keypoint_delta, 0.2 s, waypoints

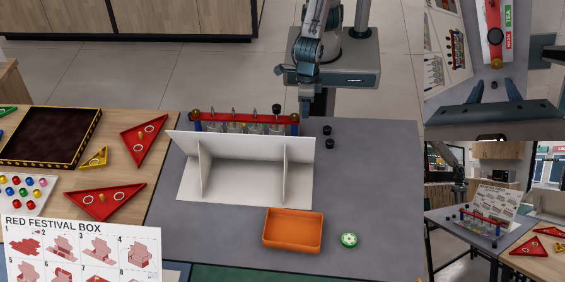R 194 1046 1197, 0 100 0, 17 0 98, 46. Base. Camera 1202, -7 69 72, 99 10 0

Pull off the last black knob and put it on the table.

R451480514500500501500500501
